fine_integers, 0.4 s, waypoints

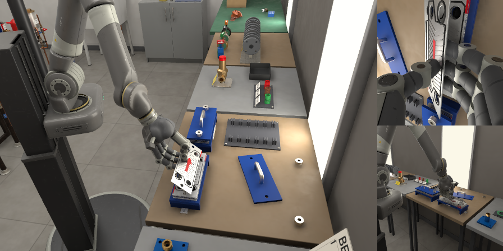R 424 -322 969, 45 -20 -87, -80 34 -50, 0, tips 0 -12 175, 30 11 178, 0 11 178, -30 11 178. Base. Camera 329 -1085 1647, 14 81 -58, 98 -21 -5
42423,-32189,96908,-15381,23302,-6188,0,0,-1207,17499,3034,1082,17808,0,1088,17810,-3034,1088,17806,0,0,0

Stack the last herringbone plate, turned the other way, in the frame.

42020,-31983,95687,-15404,23303,-6182,0,0,-700,17392,3034,629,17631,0,628,17634,-3034,627,17629,-8,0,-6
